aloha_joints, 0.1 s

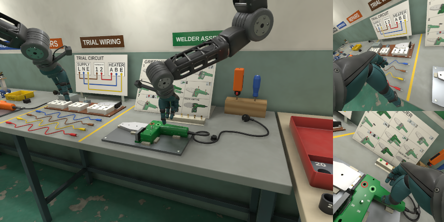R joints 15 27 -103 100 -21 -94 134, 166 -75 79, 3 5 -100, 87 -49 0, 39, tips 15 19 124, 24 73 125, 6 74 126, -10 40 66. L joints -55 62 -15 130 -28 -44 100, 222 301 195, 5 -14 -99, -97 -25 -1, 96, tips 15 12 123, 21 -106 124, 4 -106 125, -13 -107 122. Torso joints 637. Base. Camera -571 6 399, 93 -10 -36, -13 -99 -4
[-0.968, 1.090, -0.261, 2.276, -0.496, -0.768, 1.750, 1.00, 0.015, 0.012, 0.123, 0.021, -0.106, 0.124, 0.004, -0.106, 0.125, -0.013, -0.107, 0.122, 0.257, 0.465, -1.806, 1.748, -0.370, -1.639, 2.330, 0.41, 0.015, 0.019, 0.124, 0.024, 0.073, 0.125, 0.006, 0.074, 0.126, -0.010, 0.040, 0.066, 0.637, 0.000, 0.000, 0.000]

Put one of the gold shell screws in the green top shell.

[-0.968, 1.089, -0.262, 2.277, -0.496, -0.769, 1.749, 1.00, 0.015, 0.012, 0.123, 0.021, -0.106, 0.124, 0.004, -0.106, 0.125, -0.013, -0.107, 0.122, 0.307, 0.557, -1.819, 1.850, -0.348, -1.648, 2.318, 0.18, 0.015, 0.031, 0.124, 0.024, 0.062, 0.125, 0.006, 0.063, 0.126, -0.010, 0.040, 0.066, 0.637, 0.000, 0.000, 0.000]
